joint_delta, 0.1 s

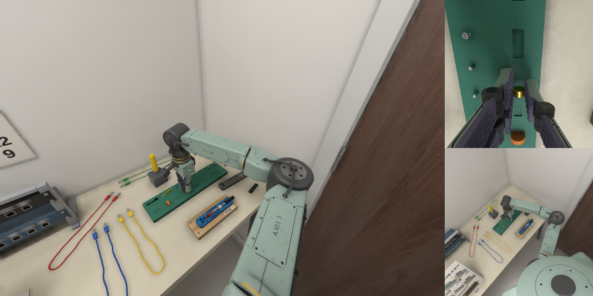R joints 54 94 -85 101 -85 94 -68, 733 -25 49, 0 0 -100, -90 -44 0, 12. Torso joints 620. Base. Camera 241 -27 567, 79 -25 -57, -30 -95 0

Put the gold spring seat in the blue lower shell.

R539520531547532520516488
